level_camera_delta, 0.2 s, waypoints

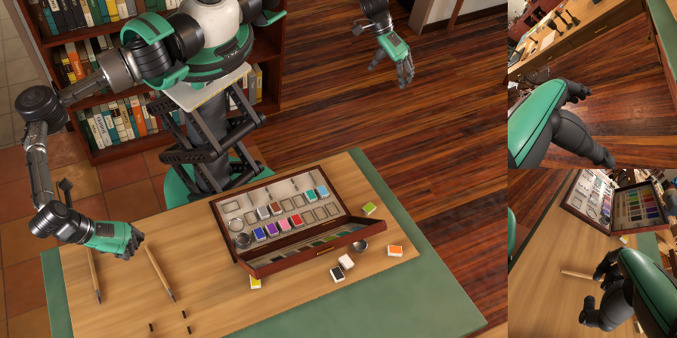R -310 979 518, -1 100 1, 98 0 19, 15, tips 17 25 107, 17 67 108, 6 44 74, -10 40 66, -21 39 59. L 409 927 1083, 1 100 0, -73 1 69, 96, tips 15 12 123, 21 -106 124, 4 -106 125, -13 -107 122, -28 -104 102. Base. Camera 1075, 0 79 61, 100 0 0

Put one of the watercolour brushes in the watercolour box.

R460503488500487500498t500500499i500498499m500500500r500500499l500500500 L500500500
